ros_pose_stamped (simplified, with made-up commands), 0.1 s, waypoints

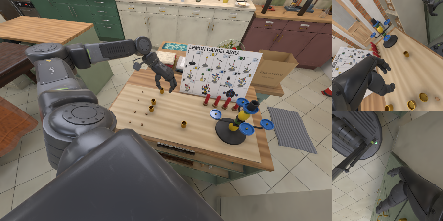R 37 -295 735, -86 -17 -48, 50 -10 -86, 96, tips 15 -12 123, 24 105 124, 6 106 125, -10 40 66, -21 39 60. L 382 388 1007, 0 -1 -100, -47 88 -1, 40, tips 15 -19 124, 24 -75 125, 6 -74 125, -10 -40 66, -22 -39 59. Base. Head 44 53. Camera 43 53 1452, 43 41 -80, 69 -72 0
right_pose: {position: {x: 0.0373, y: -0.2949, z: 0.7351}, orientation: {x: -0.608, y: -0.610, z: 0.422, w: 0.283}}
right_gripper: {position: 0.0960}
right_thumb: {thumb_x: 0.0150, thumb_y: -0.0123, thumb_z: 0.1230}
right_index: {index_x: 0.0237, index_y: 0.1054, index_z: 0.1243}
right_middle: {middle_x: 0.0061, middle_y: 0.1063, middle_z: 0.1253}
right_ring: {ring_x: -0.0100, ring_y: 0.0398, ring_z: 0.0661}
right_little: {little_x: -0.0210, little_y: 0.0392, little_z: 0.0599}
left_pose: {position: {x: 0.3820, y: 0.3879, z: 1.0068}, orientation: {x: -0.240, y: 0.971, z: -0.003, w: 0.000}}
left_gripper: {position: 0.0403}
left_thumb: {thumb_x: 0.0153, thumb_y: -0.0190, thumb_z: 0.1244}
left_index: {index_x: 0.0238, index_y: -0.0746, index_z: 0.1255}
left_middle: {middle_x: 0.0061, middle_y: -0.0740, middle_z: 0.1253}
left_ring: {ring_x: -0.0097, ring_y: -0.0403, ring_z: 0.0659}
left_little: {little_x: -0.0215, little_y: -0.0392, little_z: 0.0592}
base: {forward: 0.0000, left: 0.0000, turn_left: 0.000}
head: {pan: 0.767, tilt: 0.928}

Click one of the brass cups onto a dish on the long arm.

right_pose: {position: {x: 0.0381, y: -0.2954, z: 0.7349}, orientation: {x: -0.608, y: -0.611, z: 0.422, w: 0.282}}
right_thumb: {thumb_x: 0.0149, thumb_y: -0.0120, thumb_z: 0.1231}
right_index: {index_x: 0.0231, index_y: 0.1056, index_z: 0.1243}
right_middle: {middle_x: 0.0059, middle_y: 0.1063, middle_z: 0.1253}
right_ring: {ring_x: -0.0100, ring_y: 0.0398, ring_z: 0.0659}
right_little: {little_x: -0.0216, little_y: 0.0393, little_z: 0.0605}
left_pose: {position: {x: 0.3626, y: 0.4433, z: 0.9549}, orientation: {x: -0.239, y: 0.971, z: -0.001, w: -0.001}}
left_gripper: {position: 0.0405}
left_thumb: {thumb_x: 0.0155, thumb_y: -0.0187, thumb_z: 0.1244}
left_index: {index_x: 0.0239, index_y: -0.0747, index_z: 0.1251}
left_middle: {middle_x: 0.0055, middle_y: -0.0742, middle_z: 0.1251}
left_ring: {ring_x: -0.0097, ring_y: -0.0397, ring_z: 0.0654}
left_little: {little_x: -0.0209, little_y: -0.0390, little_z: 0.0584}
base: {forward: -0.0001, left: -0.0001, turn_left: 0.002}
head: {pan: 0.753, tilt: 0.923}
